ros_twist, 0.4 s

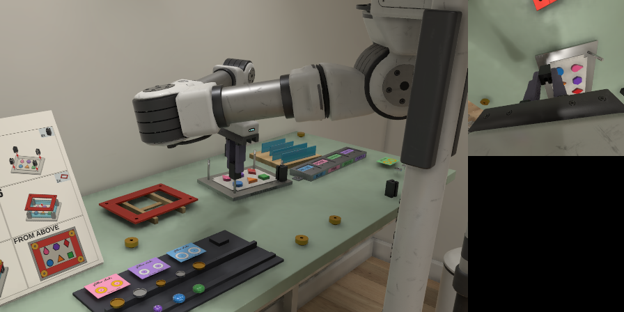R 674 -135 85, 4 -5 -100, 98 -17 4, 22. Base. Camera -99 740 499, 63 -71 -32, -74 -67 3

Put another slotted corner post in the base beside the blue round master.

twist: {linear: {x: 0.003, y: -0.005, z: -0.022}, angular: {x: 0.09, y: 0.05, z: 0.00}}
gripper: {position: 0.012}
cmd_vel: {linear: {x: 0.000, y: 0.000}, angular: {z: 0.000}}
